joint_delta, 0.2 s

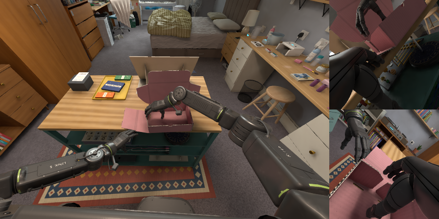R joints 62 15 -75 67 106 -54 -61, 529 80 876, -2 24 -97, -7 97 25, 73, tips 13 -3 104, 17 82 105, 3 82 105, -10 82 103, -23 82 89. L joints 15 68 -65 117 -45 -21 100, 413 199 793, 38 -24 -89, -77 46 -45, 81, tips 13 17 100, 18 -86 105, 3 -87 105, -11 -87 102, -24 -87 86. Torso joints 734. Base. Camera 130 6 1401, 65 3 -76, 5 -100 0

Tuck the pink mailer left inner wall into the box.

R535563456567430505636501t500500500i500500500m500500500r500500500l500500500 L510502497499512508493497t500492504i500506501m500505500r500505500l501506504 B500500500
